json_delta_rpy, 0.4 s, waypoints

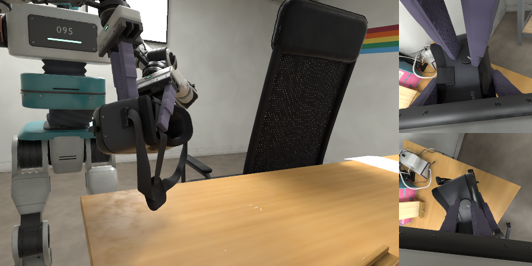R 625 101 254, 41 6 -91, -89 -21 -41, 27. L 652 124 190, 70 -38 -60, -67 -63 -38, 92. Camera 1173 -23 294, -86 47 -19, 46 88 6

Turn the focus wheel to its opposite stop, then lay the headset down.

{"right": {"position": {"x": -0.3, "y": -0.5, "z": 0.5}, "rotation": {"roll": -18.1, "pitch": 4.2, "yaw": 42.2}, "grip": 0.01}, "left": {"position": {"x": -0.4, "y": -0.5, "z": 1.7}, "rotation": {"roll": 0.0, "pitch": 0.2, "yaw": 0.1}, "grip": 0.64}}
